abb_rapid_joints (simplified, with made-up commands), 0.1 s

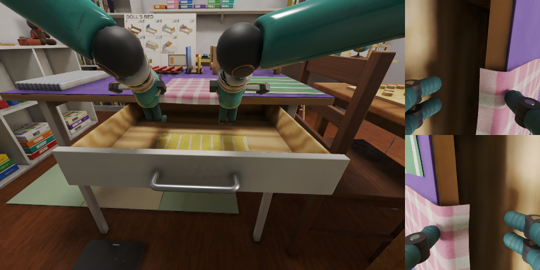R joints 99 40 -85 97 22 -74 -83, 651 -38 761, 78 0 -62, -62 0 -78, 62, tips 0 -41 145, 12 39 146, -12 39 147. L joints 117 54 -116 106 -158 59 118, 653 152 761, 79 2 -61, 61 1 79, 62, tips 0 41 145, 12 -38 147, -12 -39 146. Torso joints 368. Base. Head 3 29. Camera 184 5 917, 88 4 -48, 5 -100 0
T_ROB_R: MoveAbsJ [99.5,40.2,-85.4,97.2,22.3,-73.9,-83.2], v10, fine, tool0;
T_ROB_R: g_MoveTo 62.4;
T_ROB_R: Set_thumb [0.0,-40.6,145.1];
T_ROB_R: Set_index [11.5,39.0,146.4];
T_ROB_R: Set_middle [-11.5,38.8,146.6];
T_ROB_L: MoveAbsJ [117.4,53.7,-116.0,105.9,-158.2,58.9,118.2], v10, fine, tool0;
T_ROB_L: g_MoveTo 61.9;
T_ROB_L: Set_thumb [0.0,40.6,145.4];
T_ROB_L: Set_index [11.5,-38.4,146.6];
T_ROB_L: Set_middle [-11.5,-38.5,146.4];
Set_torso [368.3];
Set_base [0.0,0.0,0.0];
Set_head [2.9,28.7];

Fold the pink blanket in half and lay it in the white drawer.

T_ROB_R: MoveAbsJ [99.9,40.4,-85.1,97.2,22.9,-73.9,-83.7], v20, fine, tool0;
T_ROB_R: g_MoveTo 59.0;
T_ROB_R: Set_thumb [0.0,-37.8,144.8];
T_ROB_R: Set_index [11.5,39.1,146.4];
T_ROB_R: Set_middle [-11.5,38.6,146.6];
T_ROB_L: MoveAbsJ [118.0,54.0,-115.9,105.9,-157.0,58.4,117.4], v30, fine, tool0;
T_ROB_L: g_MoveTo 58.1;
T_ROB_L: Set_thumb [0.0,36.5,145.2];
T_ROB_L: Set_index [11.5,-39.3,146.1];
T_ROB_L: Set_middle [-11.5,-38.9,146.2];
Set_base [0.0,-0.1,0.0];
Set_head [2.9,28.5];
